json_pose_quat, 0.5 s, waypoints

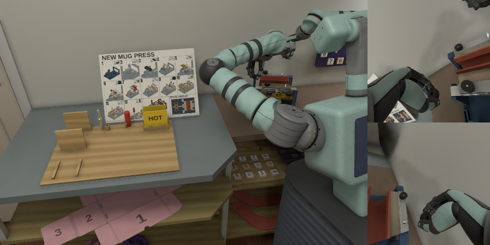R 613 -163 209, 0 1 -100, 98 17 1, 16, tips 12 25 104, 18 52 105, 3 55 105. L 555 44 175, 0 1 -100, -99 -11 0, 17, tips 13 -23 104, 18 -54 105, 3 -52 105. Base. Camera -401 745 688, 78 -30 -54, -38 -93 -3
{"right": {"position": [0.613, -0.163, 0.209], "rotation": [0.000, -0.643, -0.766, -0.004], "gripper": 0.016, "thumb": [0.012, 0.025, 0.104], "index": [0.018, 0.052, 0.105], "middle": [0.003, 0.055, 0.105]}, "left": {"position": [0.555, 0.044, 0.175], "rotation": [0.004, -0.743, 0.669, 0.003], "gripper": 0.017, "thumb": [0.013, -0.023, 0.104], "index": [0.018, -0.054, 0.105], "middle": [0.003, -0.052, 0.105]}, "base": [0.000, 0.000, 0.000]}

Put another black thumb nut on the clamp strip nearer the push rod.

{"right": {"position": [0.614, -0.164, 0.210], "rotation": [0.000, -0.643, -0.766, -0.003], "gripper": 0.001, "thumb": [0.012, 0.037, 0.101], "index": [0.017, 0.047, 0.103], "middle": [0.004, 0.049, 0.103]}, "left": {"position": [0.513, -0.062, 0.171], "rotation": [0.000, -0.794, 0.608, 0.002], "gripper": 0.002, "thumb": [0.014, -0.035, 0.101], "index": [0.017, -0.046, 0.103], "middle": [0.003, -0.048, 0.103]}}
